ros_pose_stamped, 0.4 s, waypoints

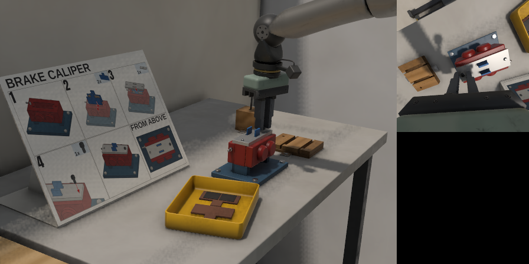R 543 -179 107, 0 0 -100, 28 96 0, 17. Camera -61 1075 524, 51 -81 -31, -84 -54 4
pose: {position: {x: 0.5431, y: -0.1793, z: 0.1072}, orientation: {x: 0.142, y: 0.990, z: 0.002, w: 0.001}}
gripper: {position: 0.0166}

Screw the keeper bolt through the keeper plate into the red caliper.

pose: {position: {x: 0.5430, y: -0.1799, z: 0.1076}, orientation: {x: -0.188, y: 0.982, z: 0.002, w: 0.001}}
gripper: {position: 0.0000}
